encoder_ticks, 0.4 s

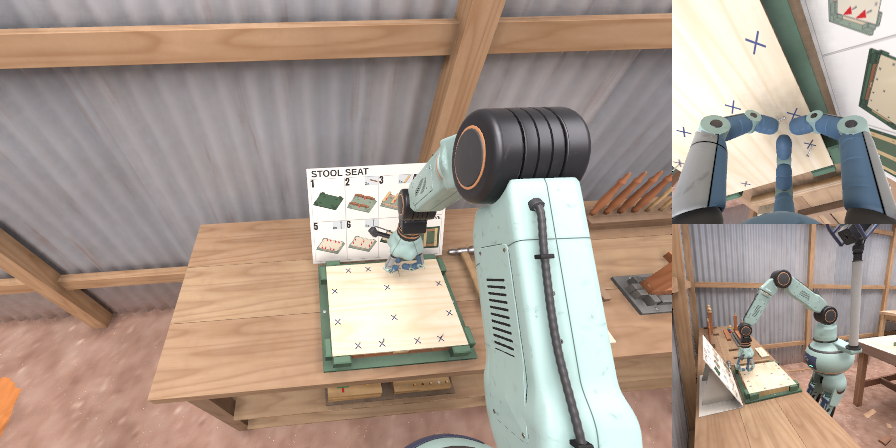R joints 2 45 99 0 31 54, 509 -21 847, 0 0 -100, 55 -84 0, 14, tips 0 -16 133, 13 8 133, -13 7 133. Torso joints 313. Base. Head -5 48. Camera 48 203 1564, 67 -6 -74, -9 -100 0
2075,2558,3178,2054,2403,2665,14,0,-16,133,13,8,133,-13,7,133,313,0,0,2048,1992,2595

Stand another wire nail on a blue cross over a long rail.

2075,2569,3176,2054,2394,2664,14,0,-16,133,13,8,133,-13,7,132,313,0,0,2048,1992,2595
